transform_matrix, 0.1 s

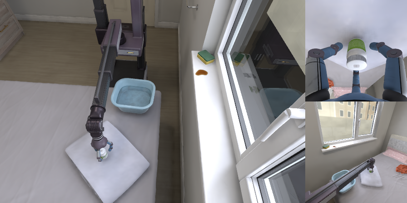R 1015 77 115, 21 1 -98, 42 90 10, 75, tips 0 -45 146, 39 23 147, -39 23 147. Camera 1431 398 1198, -61 -3 -79, -7 100 2
matrix: -0.884 0.418 0.208 1.015 0.430 0.903 0.013 0.077 -0.183 0.101 -0.978 0.115; gripper: 0.075; thumb: 0.000 -0.045 0.146; index: 0.039 0.023 0.147; middle: -0.039 0.023 0.147

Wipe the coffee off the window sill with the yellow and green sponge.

matrix: -0.884 0.418 0.208 1.015 0.430 0.903 0.013 0.077 -0.183 0.101 -0.978 0.117; gripper: 0.076; thumb: 0.000 -0.046 0.147; index: 0.041 0.024 0.147; middle: -0.040 0.023 0.147
